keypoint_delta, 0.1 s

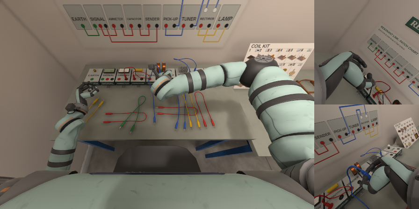R 11 390 411, -51 54 67, 83 12 54, 0, tips 15 30 89, 16 47 91, 5 38 52. L -291 379 329, 65 0 76, 76 0 -65, 11, tips 15 -23 90, 14 -57 91, 5 -37 62. Base. Head 0 55. Camera 578, 0 86 50, 100 0 0

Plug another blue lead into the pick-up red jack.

R525531538484468508482467510t503518489i504482487m500500500 L500500500503500497496500503t500500500i499499500m500500499 B500500500 E500499
